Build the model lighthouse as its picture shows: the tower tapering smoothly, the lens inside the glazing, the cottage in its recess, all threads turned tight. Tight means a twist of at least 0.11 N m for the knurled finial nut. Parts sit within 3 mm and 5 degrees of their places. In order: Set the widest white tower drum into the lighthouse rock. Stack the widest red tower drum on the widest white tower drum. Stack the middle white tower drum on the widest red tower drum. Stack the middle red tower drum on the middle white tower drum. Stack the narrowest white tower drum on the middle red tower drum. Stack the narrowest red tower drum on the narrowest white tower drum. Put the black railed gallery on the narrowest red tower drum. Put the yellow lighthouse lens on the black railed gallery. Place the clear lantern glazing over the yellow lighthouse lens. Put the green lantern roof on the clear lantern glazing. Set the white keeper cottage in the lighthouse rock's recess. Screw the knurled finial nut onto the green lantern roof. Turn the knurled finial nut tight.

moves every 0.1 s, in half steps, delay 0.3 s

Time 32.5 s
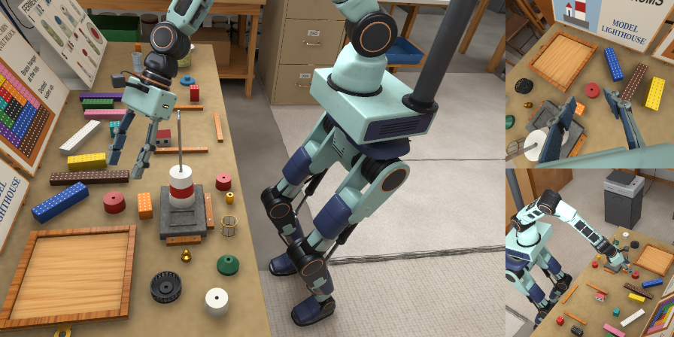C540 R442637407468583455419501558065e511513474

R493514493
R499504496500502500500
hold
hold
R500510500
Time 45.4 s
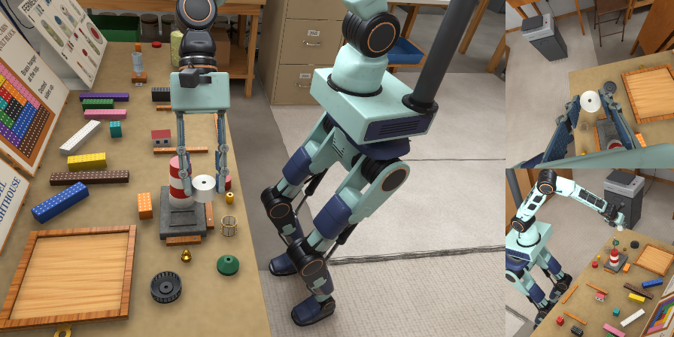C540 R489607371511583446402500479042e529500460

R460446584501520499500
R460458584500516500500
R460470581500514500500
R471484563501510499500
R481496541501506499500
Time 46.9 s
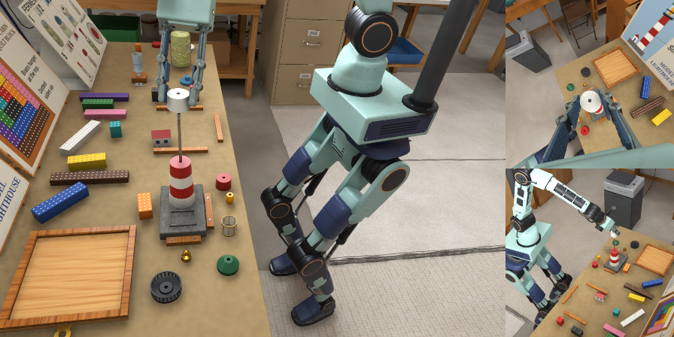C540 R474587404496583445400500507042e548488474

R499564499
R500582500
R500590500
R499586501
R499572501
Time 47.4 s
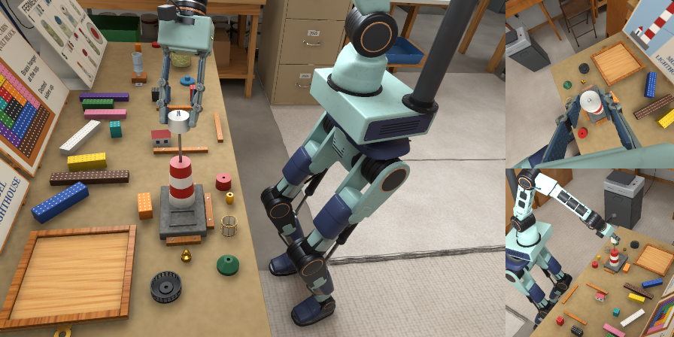C540 R474601404497583445400500507042e542490475

R500550500
R500530500
R500512500
hold
R500502500
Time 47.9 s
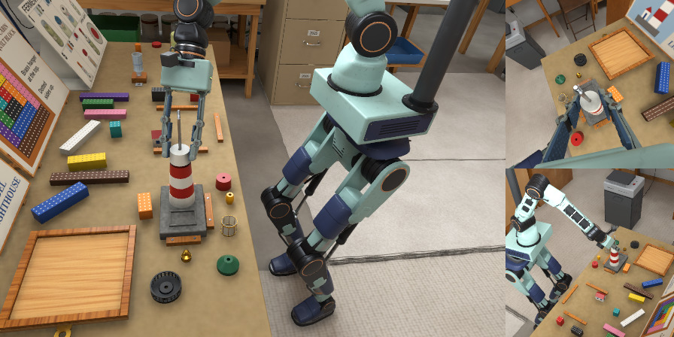C540 R474620404496583445400500507042e529498476

hold
R500502500500500500515
hold
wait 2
R501498501
R501488507
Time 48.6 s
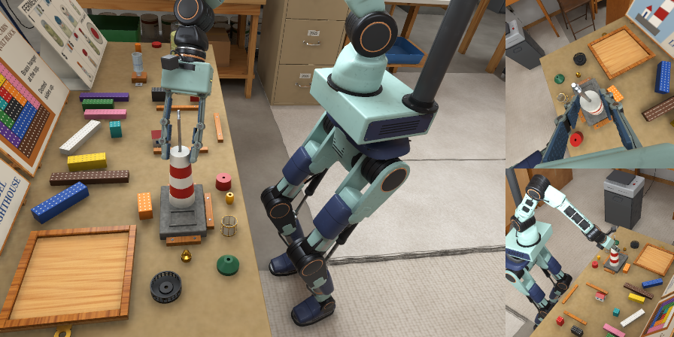C540 R474621404496583445400500507050e528498476

R502478517
R510476529503500500500
R519482539503502500500
R534498550503504500500
R546520555504504499500
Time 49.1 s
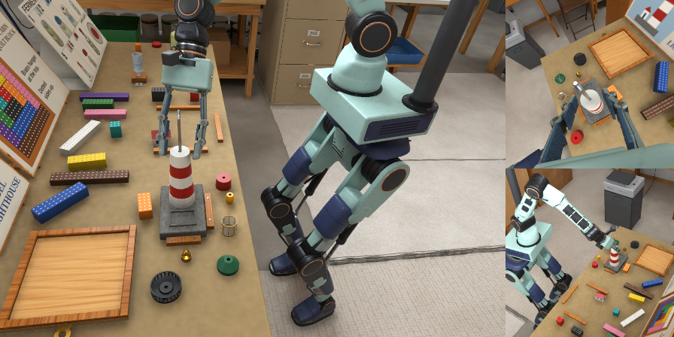C540 R474618406496583445400500507057e530497476

R553544547506506498500
R551564533506508498500
R547578523506510498500e466522531
R542582517506510500500e446536545
R536580513504508499500e433552563
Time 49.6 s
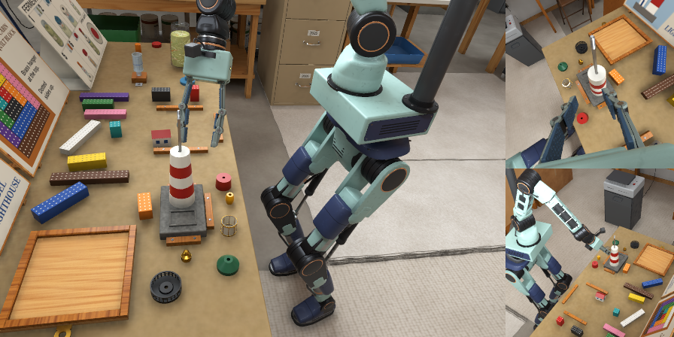C540 R484621419494585448401500511057e537492481

R530574513504506499500e427568584
R519556510e442568579
R512534505e463552557
R506516500e483528529
hold
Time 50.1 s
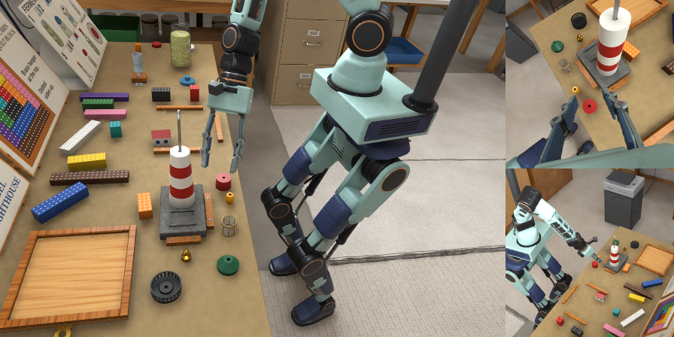C540 R495642423491587452402500519057e522505496

hold
R500500500
R500504500
R500516500
R500528500
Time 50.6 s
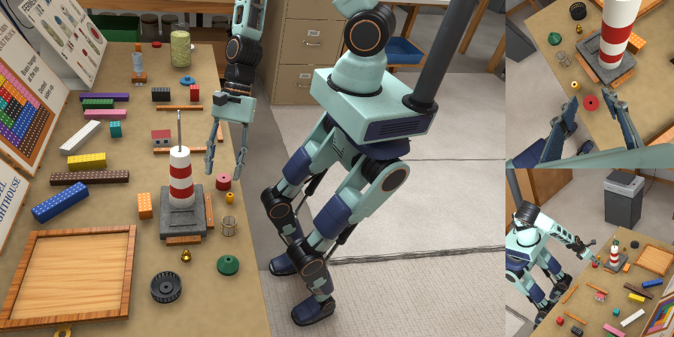C540 R497647424491588452402500519057e517512504

R500532500
R501530501
R501518501
R500506500
hold
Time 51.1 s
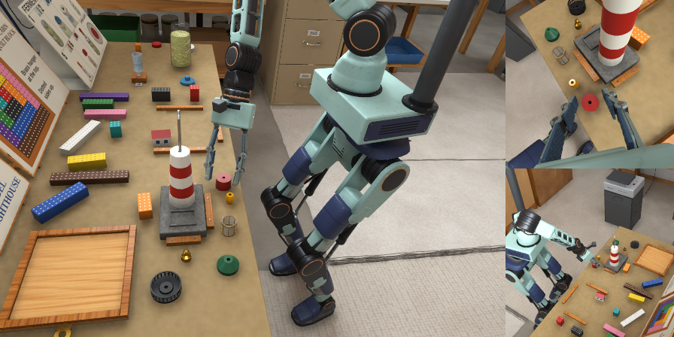C540 R497652424491587452402500518057e512520509

R500500500500502500471
hold
R500500500
hold
hold
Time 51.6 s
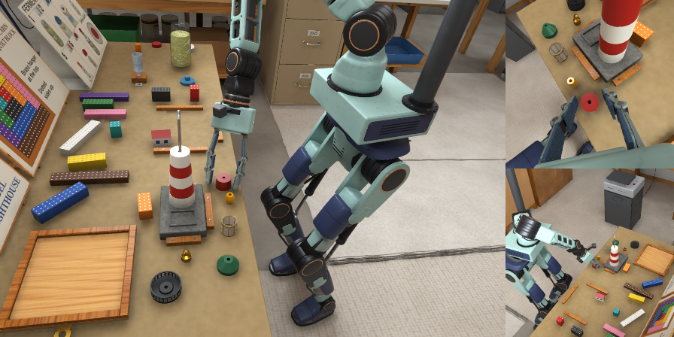C540 R497654424491587452402500519057e510524512

hold
hold
hold
R499484499
R499468499500498500500
R497450497
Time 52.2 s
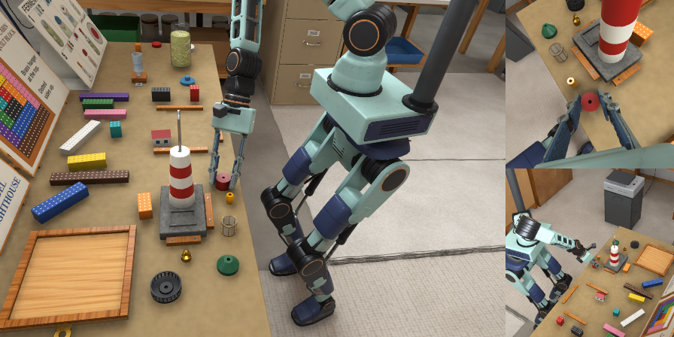C540 R497654424490587452402500519038e510524512

R493432495500496500500
R490414495e602376361
R491400492500496500500e617396379
R495396494501494499500e615426422
R495396497501492499500
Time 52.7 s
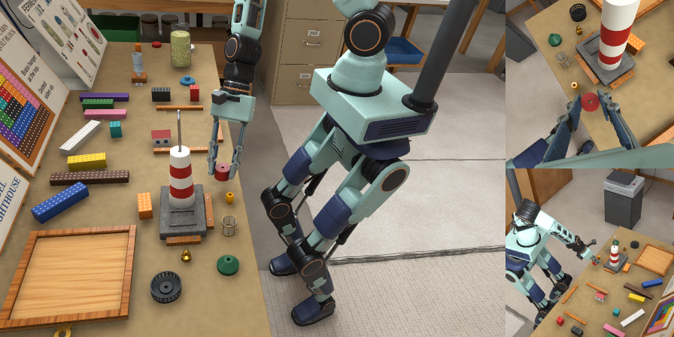C540 R496644424491587452402500518038e520507499

R489398494
R485400489499494499500
R480404480499492499500
R470410473500494500500
R458418462501496499500
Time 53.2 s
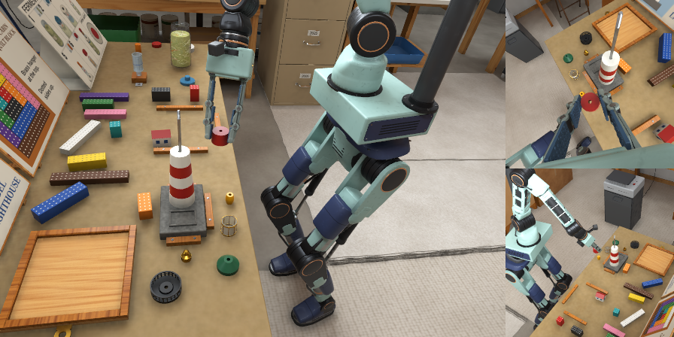C540 R493613422493588452401500513038e554486478

R450426453500496500500
R445444447500496500500
R445460447
R454480458497498500500
R469494471
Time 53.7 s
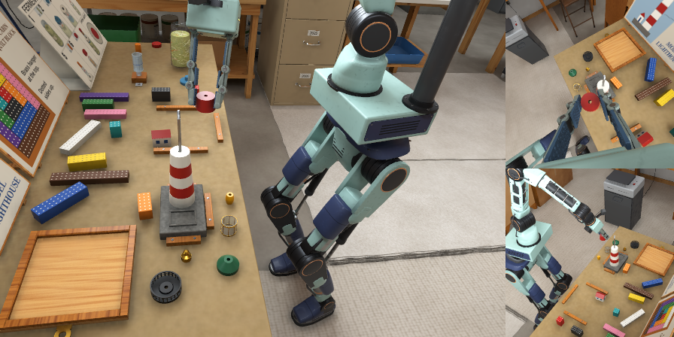C540 R484591413496588452400500508038e557485476

R484498485
R496500496
hold
hold
R499510501
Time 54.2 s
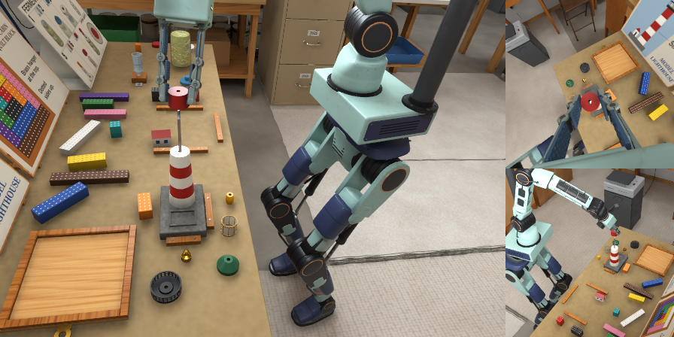C540 R474586404497588452400501506038e547488474

R500518500
R500522500
R500524500
R500534500
R500546500
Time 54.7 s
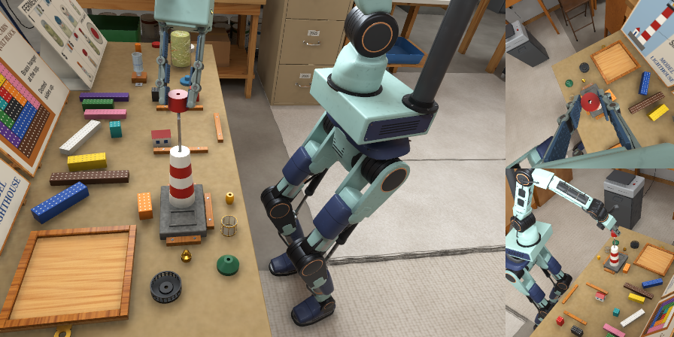C540 R474588404497587452400500507038e547488474

R500564500
R500576500
R500572500
R501558501
R499538501
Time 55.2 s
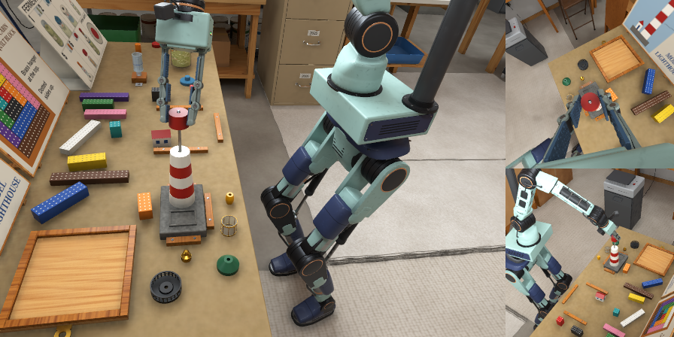C540 R474599404497587452400500507038e541491473

R499524501
R500510500
hold
hold
hold
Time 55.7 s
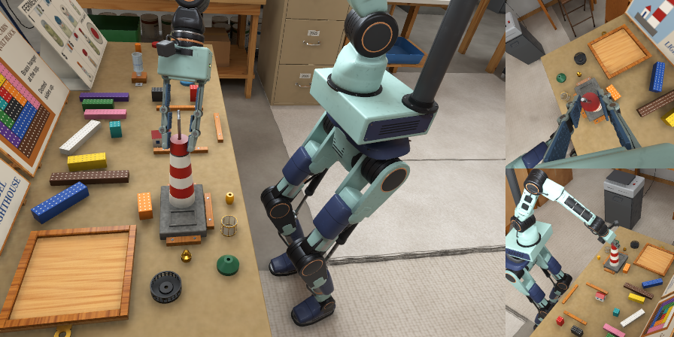C540 R474613404497587452400500507038e533495473

R500500500500500500516
hold
hold
hold
R501498501
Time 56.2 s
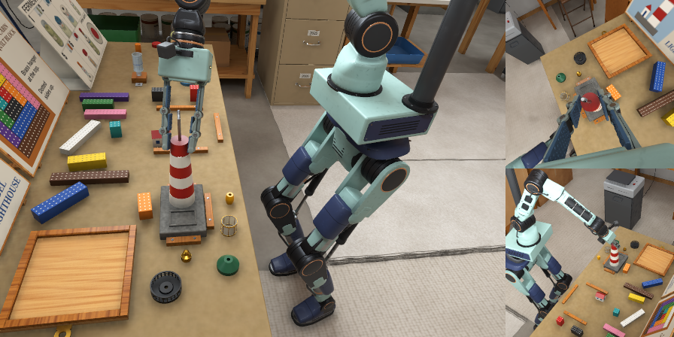C540 R474613404497587452400500507046e533495473

R501488507
R501476510
R500470500500504500500
R500470482500506500500
R501468451499510501500
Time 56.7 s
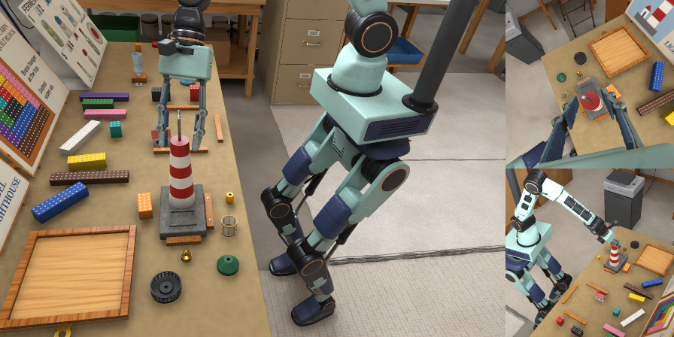C540 R474612405497587452400500507054e534494473

R503470425497514500500e511498477
R507480405497516500500e503504468
R507496400497516500500
R510516400496516501500
R511536407496516501500
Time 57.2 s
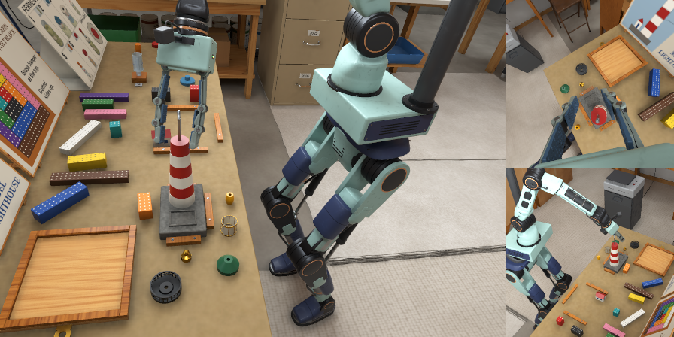C540 R475603393492587451401500516054e539492470

R512558420496518501500
R510574430494520502521
R508584440496520504500
R504590451497522503500
R500592457497524503500
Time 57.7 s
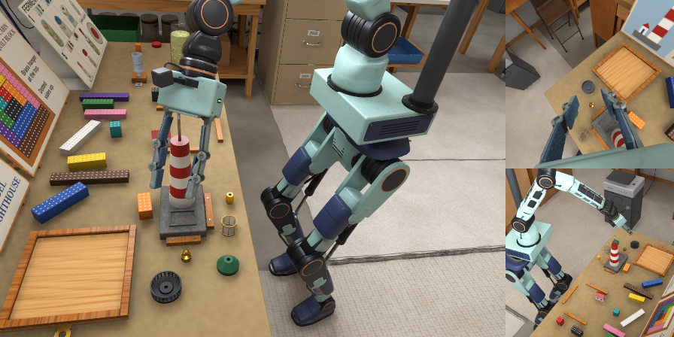C540 R478613368484586451405501531054e536497455

R494594460497528503500
R488590460497530503500
R485578462497526503500
R488556471497518503500
R491536481499510501500
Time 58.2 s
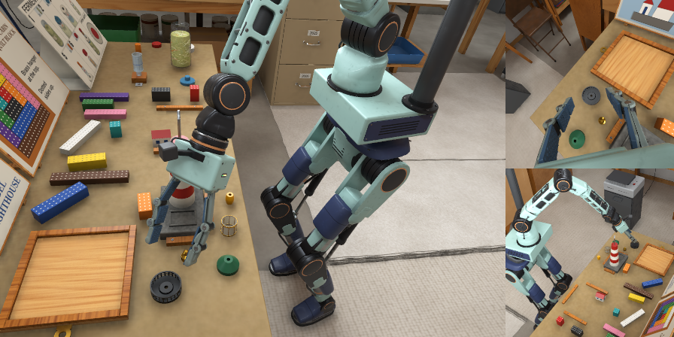C540 R478637354472584453415500552075e531510436

R496518493
hold
hold
hold
R497514503
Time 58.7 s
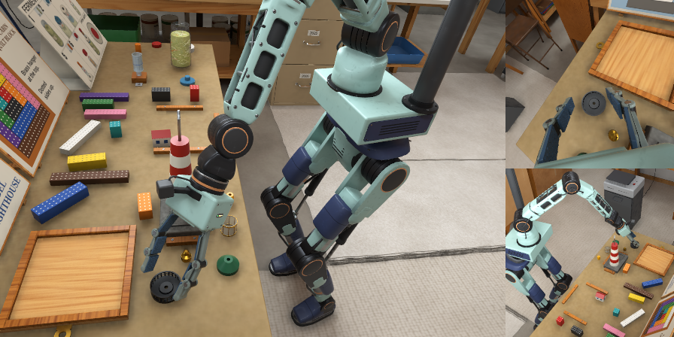C540 R475649348466583456421500562075e531521423

R497524505
R497528505
R498524504499502501500
R499516501
R500506500500500500500
